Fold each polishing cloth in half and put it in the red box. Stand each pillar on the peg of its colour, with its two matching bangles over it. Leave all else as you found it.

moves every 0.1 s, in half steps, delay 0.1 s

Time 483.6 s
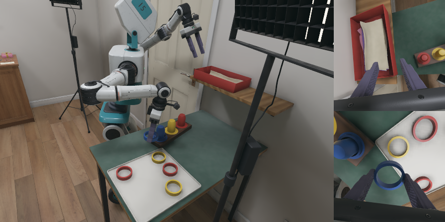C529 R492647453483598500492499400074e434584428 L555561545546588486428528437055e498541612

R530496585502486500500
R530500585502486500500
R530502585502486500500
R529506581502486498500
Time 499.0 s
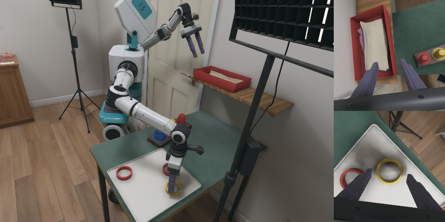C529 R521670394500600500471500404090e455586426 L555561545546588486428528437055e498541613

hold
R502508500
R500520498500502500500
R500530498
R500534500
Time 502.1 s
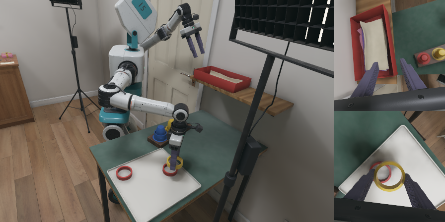C529 R521657418500600498476499403074e446584426 L555561545545588486428528437055e498541612

R499476592504494502500
R499476592504494502500e510504499
R499476592502492502500e516508498
R501474593502492500500e520506500
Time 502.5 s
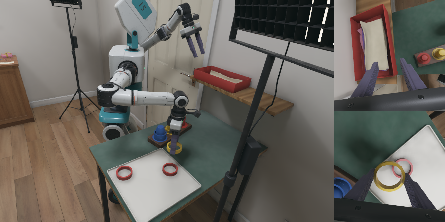C529 R521652439500600499481499402074e447585426 L555561545546588486428528437055e498541612

R501476593502494500500
R499480592502494500500
R497486592502490500500
R497494592502486502500
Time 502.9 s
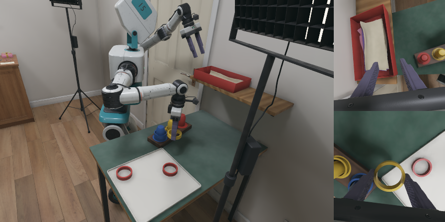C529 R521647459500600499486499401074e455585426 L555561545546588486428528437055e498541612

R499498594500486502500
R499500596500486500500
R497500594502486500500
R497500594502486500500
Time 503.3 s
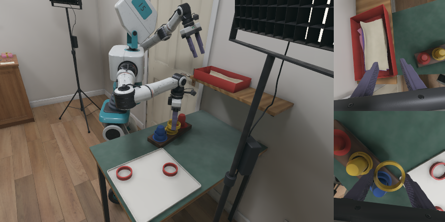C529 R521646477500600498495498400074e465586428 L555561545546588486428528437055e498541612

R499504594502484500500e582502526
R500508588502484500500e580500530
R498516562502490500500e552502521
R499524532
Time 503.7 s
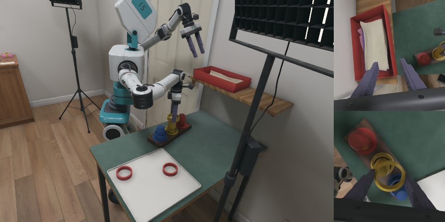C529 R520647497500600499507499400074e483586433 L555561545546588486428528437055e499541613

R499516510
R500506502
hold
hold
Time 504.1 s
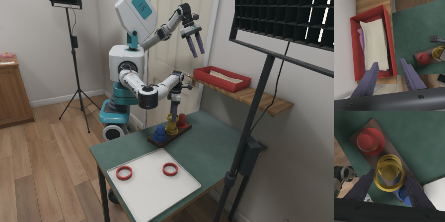C529 R520650501500600500508500400074e486587435 L555561545546588486428528437055e498541612

R500510498
R500520498
R500530500
R500536500
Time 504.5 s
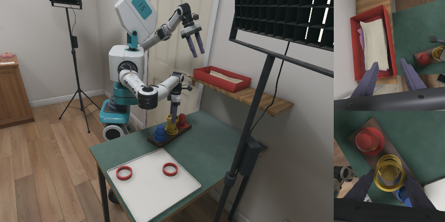C529 R520653501500600500508500400074e486588435 L555561545546588486428528437055e498541613

R498538500
R498538500
R500540498
R500538498
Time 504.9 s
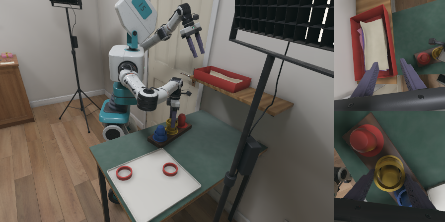C529 R520661501500600500508500400074e486590435 L555561545546588486428528437055e498541613

R498530500
R500520500
R500510500
hold
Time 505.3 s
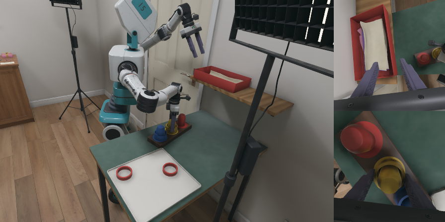C529 R520668501500600500508500400074e486592435 L555561545546588486428528437055e498541613

hold
R500500500500500500516
hold
hold
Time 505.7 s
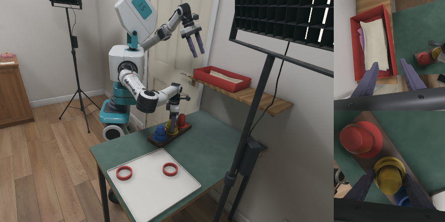C529 R520668501500600500508500400075e486592435 L555561545546588486428528437055e498541613

hold
hold
hold
R500478500
R500454500
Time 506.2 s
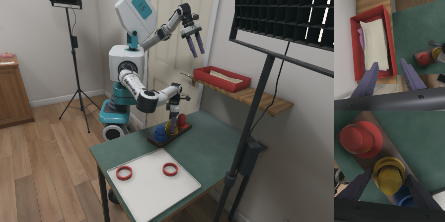C529 R520668501500600500508500400090e486592435 L555561545546588486428528437055e498541613

R500432500
R500420496
R500422478500502500500
R500438454500506500500
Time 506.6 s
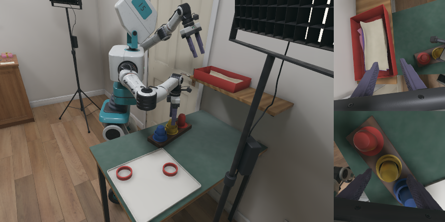C529 R520652500500600500508500400090e485589434 L555561545546588486428528437055e498541613

R501468430500510500500
R500494416500514502500
R500504410500514502500
R501506408500514500500
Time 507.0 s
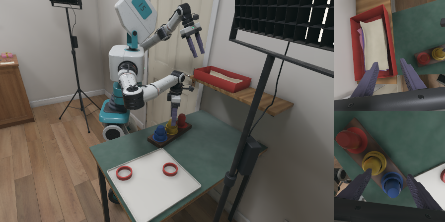C529 R520646484500600501500501400090e472586429 L555561545546588486428528437055e498541613

R501508408498514500500
R501508408498514500500
R501506408498514500500e448498493
R500506410498514500500e456502498
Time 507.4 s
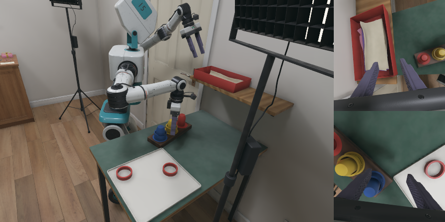C529 R520648461500600500488500401090e453585426 L555561545546588486428528437055e498541613

R500510410500514500500e462504498
R498516409500512500500
R496524411498512500500
R494530415498510500500
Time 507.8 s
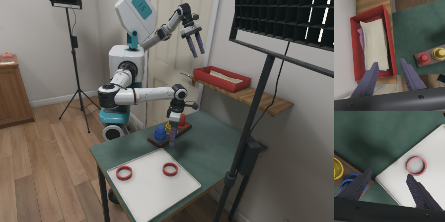C529 R520651442500600501479501402090e446585426 L555561545546588486428528437055e498541613

R494534417498510500500
R492538419498510500500
R492550431498508498500
R495562449498506498500
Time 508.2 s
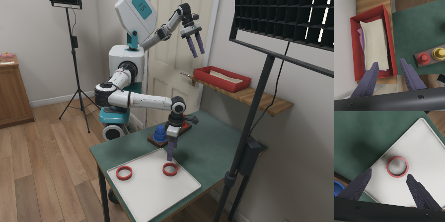C529 R518659426500600501472501404090e444584427 L555561545546588486428528437055e498541613

R498558474
R501544492
R500524500
hold
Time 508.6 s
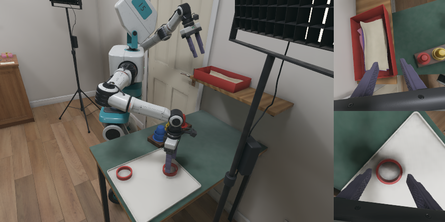C529 R518670421500600500471500404090e445584427 L555561545546588486428528437055e498541613

hold
hold
R502508500
R502518500
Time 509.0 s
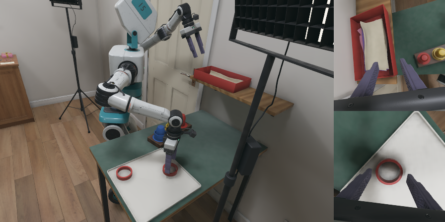C529 R517670421501600500471500404090e445583427 L555561545546588486428528437055e498541613

R500530500e508506499
R500534500500500502500e510512497
R502528502e510504501
R502520502e508500499
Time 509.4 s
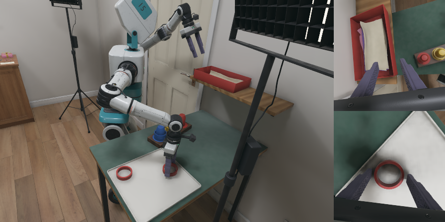C529 R518677421500600500471500404090e446585426 L555561545546588486428528437055e498541612

hold
R500502500
hold
hold
R500500500500500500491
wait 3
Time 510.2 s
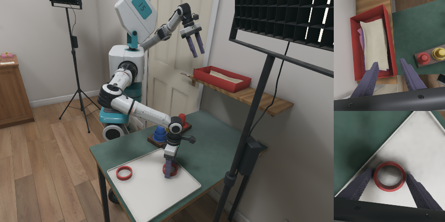C529 R518679421500600500471500404090e448585426 L555561545546588486428528437055e498541613

hold
R500500500500500500491
hold
R500500500500500500491
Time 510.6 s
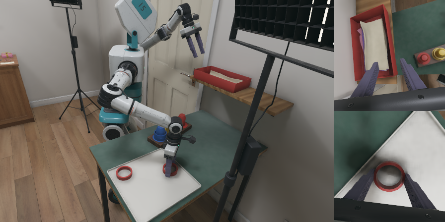C529 R518679421500600500471500404074e448585426 L555561545546588486428528437055e498541613

hold
hold
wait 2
R500478500
R500454502
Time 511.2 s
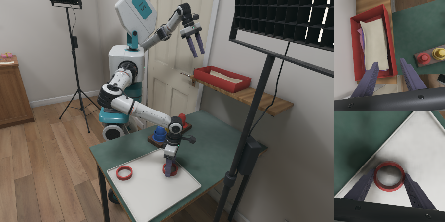C529 R518678421500600500471500404074e448585426 L555561545546588486428528437055e498541613

R501436510500498498500
R504428526
R509438549502496500500
R515456572502494502500
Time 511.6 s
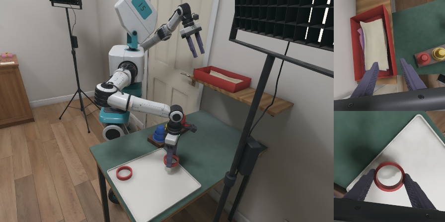C529 R519663427501600500472500404074e444584427 L555561545546588486428528437055e498541613

R518466582500492502500
R518470584500492500500
R518472584502492500500
R518472584502494500500
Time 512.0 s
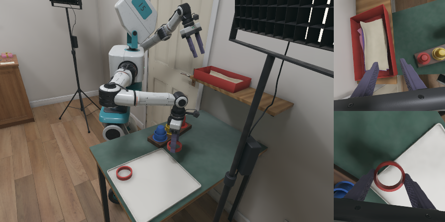C529 R522657443501600499477500403074e448584426 L555561545546588486428528437055e498541612

R518472584502494500500
R518470584502492500500
R518470584500492500500
R518474584500492500500
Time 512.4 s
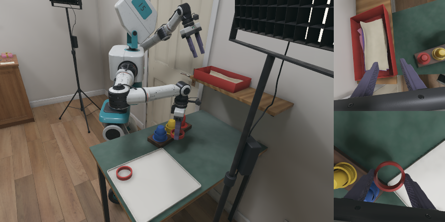C529 R527649464501600500483500401074e461585427 L555561545546588486428528437055e498541612

R518480586502492500500
R516486588502490502500
R516494588500488500500e574498523 Le500500502
R516498588500488500500
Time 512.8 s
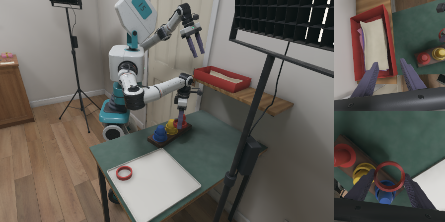C529 R530646483500600500491500400074e477586431 L555561545546588486428528437055e498541613

R514498590502488500500
R514500590502488500500
R514500590502488500500
R514500590500488500500
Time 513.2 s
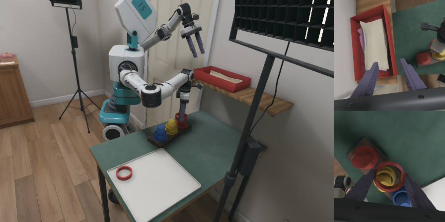C529 R534646503500600500500500400074e494586439 L555561545546588487428528437055e498541613

R516502590500486498500
R514506584502486498500e561498554
R509516557502492500500
R503524528
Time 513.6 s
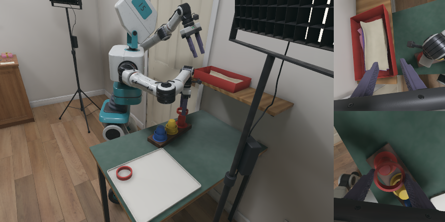C529 R536647519500600500508500400074e506587449 L555561545546588486428528437055e498541613

R501518510
R502506502
hold
hold
R500510500500502500500
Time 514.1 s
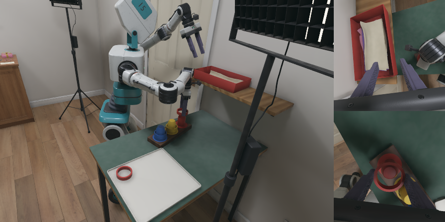C529 R537650521500600500509500400074e508588451 L555561545546588486428528437055e498541613

R500520500500504500500
R500530500500506500500
R500538498500508500500
R500540498500510498500
